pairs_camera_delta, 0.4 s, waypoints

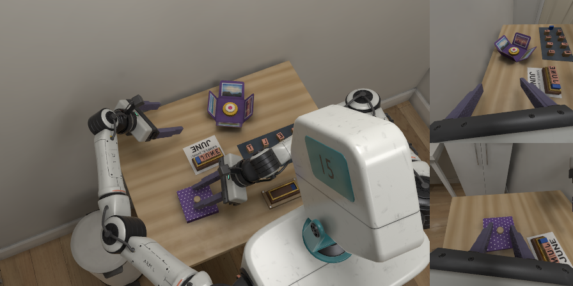R -47 152 1298, -67 39 63, -10 -89 45, 46. L -146 -77 1388, 55 -9 83, 65 68 -35, 102. Base. Camera 1283, -1 -44 -90

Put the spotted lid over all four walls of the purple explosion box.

R: position x=-4 y=+6 z=+10 rotation rx=+0.0 ry=+0.0 rz=+0.0 | L: position x=+0 y=+0 z=+0 | base forward=+0 left=+0 turn_left=+0.0
